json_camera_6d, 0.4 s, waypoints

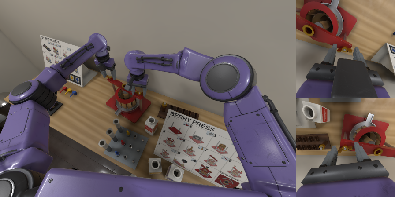R -49 -34 654, 0 58 81, -97 -19 13, 54. L -235 -137 727, 0 59 81, -96 -21 16, 54. Base. Head 6 54. Camera 727, 0 -58 -81
{"right": {"position": [-0.049, -0.034, 0.654], "rotation": [-0.229, 0.792, -0.566, -0.974, -0.187, 0.132], "gripper": 0.054}, "left": {"position": [-0.235, -0.137, 0.727], "rotation": [-0.264, 0.777, -0.572, -0.965, -0.213, 0.156], "gripper": 0.054}, "base": [0.000, 0.000, 0.000], "head": [0.098, 0.948]}

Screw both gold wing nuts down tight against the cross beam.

{"right": {"position": [-0.048, -0.035, 0.652], "rotation": [0.582, 0.662, -0.472, -0.813, 0.471, -0.341], "gripper": 0.054}, "left": {"position": [-0.233, -0.138, 0.726], "rotation": [0.551, 0.673, -0.494, -0.835, 0.445, -0.324], "gripper": 0.054}, "base": [0.000, 0.000, 0.000], "head": [0.098, 0.948]}
